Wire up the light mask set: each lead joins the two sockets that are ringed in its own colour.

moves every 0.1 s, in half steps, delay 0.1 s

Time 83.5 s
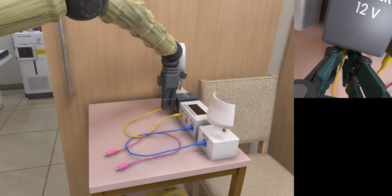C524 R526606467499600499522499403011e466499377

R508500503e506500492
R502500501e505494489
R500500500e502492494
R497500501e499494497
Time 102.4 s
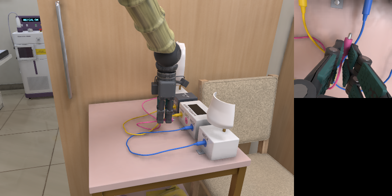C524 R519600428499600499511499401011e467469350

R505516511501490498500
R498508503
hold
hold
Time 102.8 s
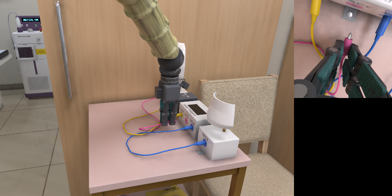C524 R522605432500600500523500403011e469474352

hold
R513504509
R526508515e513530506
R532508517
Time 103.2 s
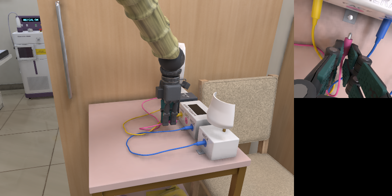C524 R523605433500600499523499403011e470475353

R533506512
R528500509
R523500505
R521500504
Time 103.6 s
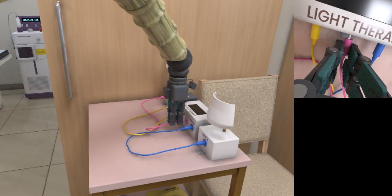C524 R530606436500600499523499403011e472482354

R518500505
R520500506
R522500507
R517500504
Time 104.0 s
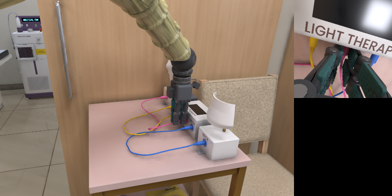C524 R533606436499600499522499403011e473484355

hold
hold
R509500504
R503500502
R500500500
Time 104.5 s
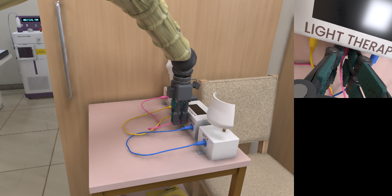C524 R533606436499600499523499403011e473485356

R497500501
R496500499
hold
hold
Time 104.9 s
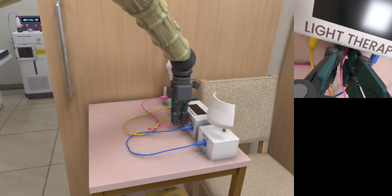C524 R533606436500600499523499403011e472483355

R499500502502500501523
R502500501
hold
R497498501
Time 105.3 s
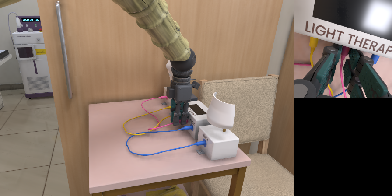C524 R533606436500600500523500403025e473484355

R481486497
R465470491e488460485
R448456487e483442479
R436450484498500499536e476432479
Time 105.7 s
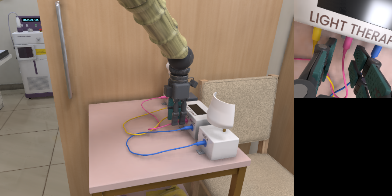C524 R528602435500600500523500403034e470476352

R432444484
R427440483499500502500
R429440484
R435448486
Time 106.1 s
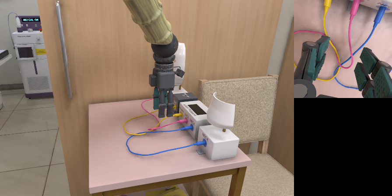C524 R515592432501600500522500403069e465463349

R452460490
R469474492
R486490496
hold
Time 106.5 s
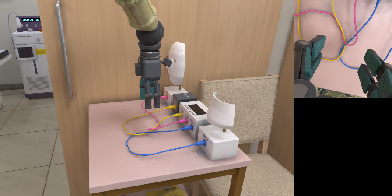C524 R504583430501600500522500403070e459453345

hold
hold
R500498500
hold
